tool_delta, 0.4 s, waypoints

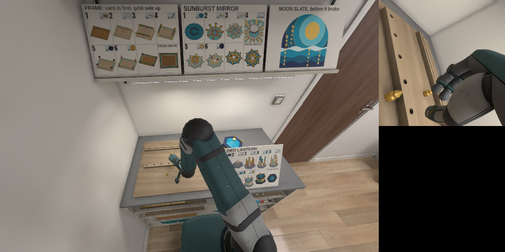R -101 794 493, -1 89 46, -72 -32 61, 19, tips 15 30 124, 24 64 125, 6 64 125. Base. Camera 1706, 0 68 74, 100 0 0

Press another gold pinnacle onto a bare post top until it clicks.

R533509505496501493499t500500500i500499500m500500500 B500500500
